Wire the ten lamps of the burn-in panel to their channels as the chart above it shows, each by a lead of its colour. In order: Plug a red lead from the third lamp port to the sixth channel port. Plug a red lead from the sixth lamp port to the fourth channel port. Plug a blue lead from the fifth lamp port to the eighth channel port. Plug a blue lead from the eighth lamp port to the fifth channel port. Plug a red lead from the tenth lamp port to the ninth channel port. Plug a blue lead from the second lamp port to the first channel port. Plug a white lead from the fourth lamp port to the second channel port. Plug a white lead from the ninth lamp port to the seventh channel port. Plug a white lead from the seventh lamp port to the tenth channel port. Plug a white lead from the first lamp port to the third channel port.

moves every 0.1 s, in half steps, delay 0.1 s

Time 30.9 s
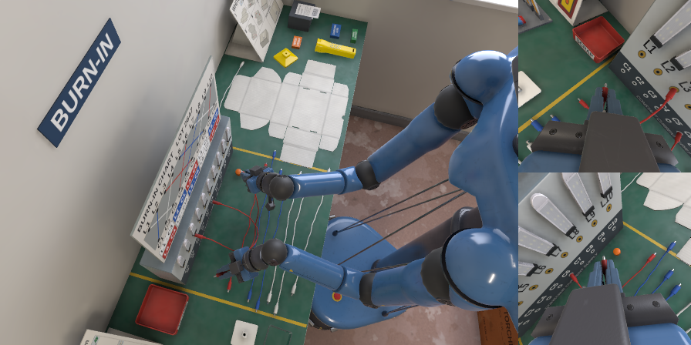C565 R495784376446570546574514566011e601766370 L479793295429570490470482594011e595771278

R486468463496464506500 L515484555510536501500
R486472461496464504500 L515484557510538501500
R486478457494462504500 L515486559508538500500
R484486457494462504500 L515492561508538500500
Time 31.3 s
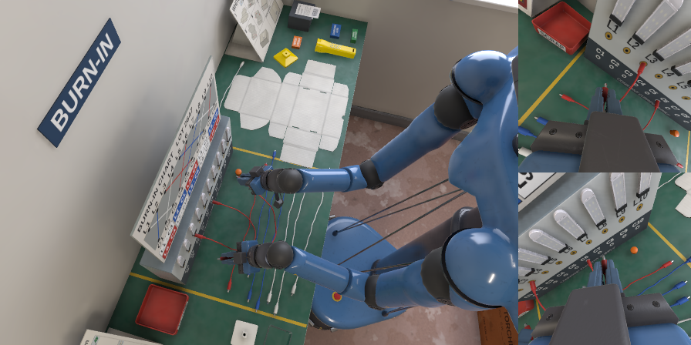C565 R492777368433570527552518583011e604767371 L482789308429569515497475597011e597771277

R482496459494464504500 L513502561510536499500
R476508467494470502500 L499520560508530498500
R467520476496476500500 L481536559506524498500
R459530488498486500500 L461552552504514500500
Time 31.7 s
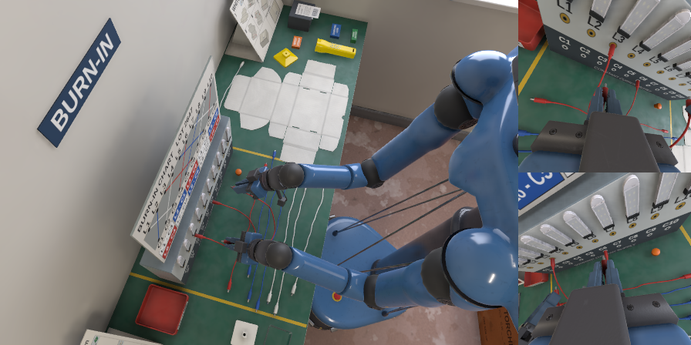C565 R488778359428569506530523593011e602766372 L482791321436567536521470593011e593771278

R454538499 L450564543
R454538503 L448564539500502500500
R460532504 L454558534
R472520502 L467540522
